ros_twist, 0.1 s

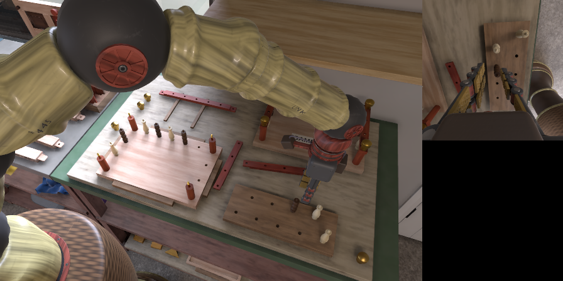R 305 -613 945, 1 1 -100, -97 26 -1, 32. Camera -93 -439 1623, 62 11 -77, 11 -99 -5

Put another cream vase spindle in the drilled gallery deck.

twist: {linear: {x: -0.052, y: -0.093, z: -0.006}, angular: {x: 0.00, y: 0.00, z: 0.00}}
gripper: {position: 0.032}
